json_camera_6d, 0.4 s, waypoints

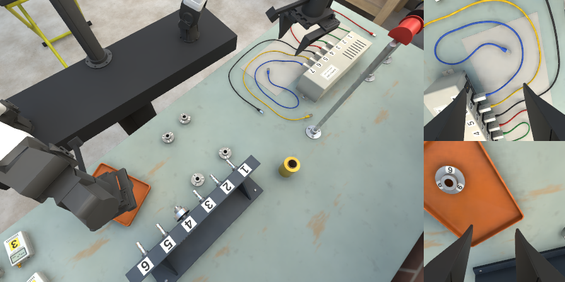R -232 121 571, 21 45 87, 87 -49 4, 56. L 226 -285 660, 3 38 92, -50 -79 35, 75. Camera 638, -2 -40 -92
{"right": {"position": [-0.232, 0.121, 0.571], "rotation": [-0.441, -0.750, 0.493, 0.871, -0.489, 0.035], "gripper": 0.056}, "left": {"position": [0.226, -0.285, 0.660], "rotation": [-0.864, 0.476, -0.165, -0.503, -0.792, 0.347], "gripper": 0.075}}

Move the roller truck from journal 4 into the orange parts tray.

{"right": {"position": [-0.179, 0.122, 0.554], "rotation": [-0.364, -0.494, 0.790, 0.801, -0.598, -0.004], "gripper": 0.056}, "left": {"position": [0.226, -0.285, 0.660], "rotation": [-0.864, 0.476, -0.165, -0.503, -0.792, 0.347], "gripper": 0.075}}
